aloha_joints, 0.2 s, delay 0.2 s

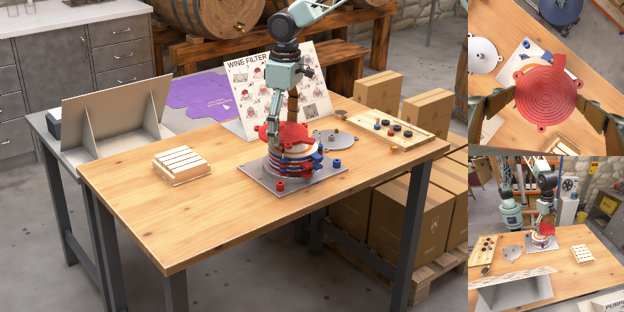R joints -27 33 93 0 53 -3, 740 366 136, 0 1 -100, -50 86 1, 155. Torso joints 40. Camera -432 1355 899, 72 -49 -48, -57 -82 -2
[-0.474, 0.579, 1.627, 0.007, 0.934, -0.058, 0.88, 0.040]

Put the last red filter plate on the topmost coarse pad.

[-0.428, 0.560, 1.665, -0.001, 0.918, 0.386, 0.79, 0.040]
